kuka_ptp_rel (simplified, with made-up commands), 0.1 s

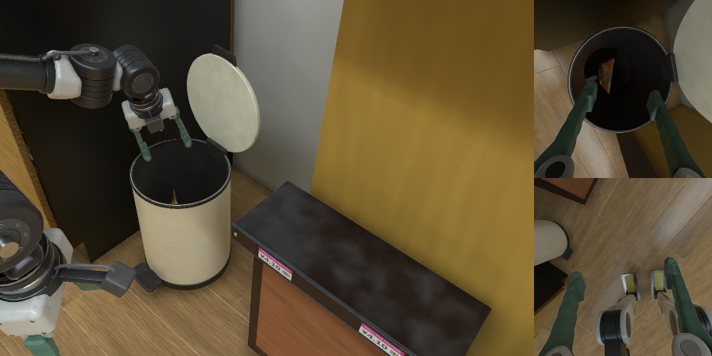R joints 37 3 -59 105 16 -96 43, 353 34 593, 10 10 -99, 0 -99 -10, 124. L joints 27 4 28 80 7 -61 73, 399 581 434, 14 28 -95, 94 26 21, 81. Torso joints 326. Camera 527 -262 1142, 9 72 -69, 100 -7 6

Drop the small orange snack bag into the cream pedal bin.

R: PTP_REL {A1 -0.09, A2 -0.03, A3 0.10, A4 -0.12, A5 -0.01, A6 0.13, A7 -0.09}
L: PTP_REL {A1 -2.45, A2 -0.25, A3 -1.14, A4 4.88, A5 0.12, A6 -2.69, A7 1.29}
L: GRIP(89.9)
